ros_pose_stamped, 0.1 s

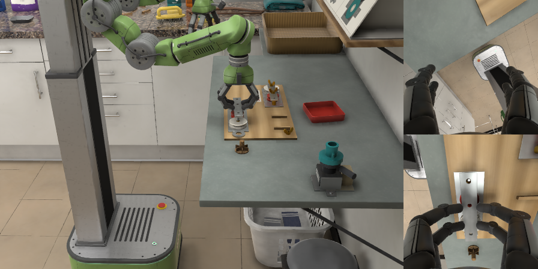R 483 -257 53, 0 0 -100, 100 2 0, 20, tips 18 -20 130, 18 17 130, -18 17 131, -18 -19 131. L 362 145 167, 0 -2 -100, -52 -85 2, 126, tips 18 74 147, 18 -74 147, -18 -74 147, -18 74 147. Base. Camera 458 -1664 726, -6 88 -48, 100 5 -3
right_pose: {position: {x: 0.4835, y: -0.2566, z: 0.0525}, orientation: {x: -0.700, y: -0.714, z: 0.000, w: 0.001}}
right_gripper: {position: 0.0203}
right_thumb: {thumb_x: 0.0184, thumb_y: -0.0195, thumb_z: 0.1300}
right_index: {index_x: 0.0184, index_y: 0.0167, index_z: 0.1303}
right_middle: {middle_x: -0.0184, middle_y: 0.0170, middle_z: 0.1305}
right_ring: {ring_x: -0.0184, ring_y: -0.0189, ring_z: 0.1307}
left_pose: {position: {x: 0.3617, y: 0.1448, z: 0.1669}, orientation: {x: 0.962, y: -0.272, z: 0.005, w: 0.009}}
left_gripper: {position: 0.1261}
left_thumb: {thumb_x: 0.0184, thumb_y: 0.0740, thumb_z: 0.1466}
left_index: {index_x: 0.0184, index_y: -0.0741, index_z: 0.1465}
left_middle: {middle_x: -0.0184, middle_y: -0.0741, middle_z: 0.1465}
left_ring: {ring_x: -0.0184, ring_y: 0.0741, ring_z: 0.1465}
base: {forward: 0.0000, left: 0.0000, turn_left: 0.000}

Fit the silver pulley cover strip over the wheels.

right_pose: {position: {x: 0.4825, y: -0.2568, z: 0.0508}, orientation: {x: -0.700, y: -0.714, z: 0.000, w: 0.002}}
right_gripper: {position: 0.0058}
right_thumb: {thumb_x: 0.0184, thumb_y: -0.0168, thumb_z: 0.1288}
right_index: {index_x: 0.0184, index_y: 0.0107, index_z: 0.1273}
right_middle: {middle_x: -0.0184, middle_y: 0.0117, middle_z: 0.1276}
right_ring: {ring_x: -0.0184, ring_y: -0.0099, ring_z: 0.1257}
left_pose: {position: {x: 0.3619, y: 0.1449, z: 0.1668}, orientation: {x: 0.962, y: -0.272, z: 0.005, w: 0.009}}
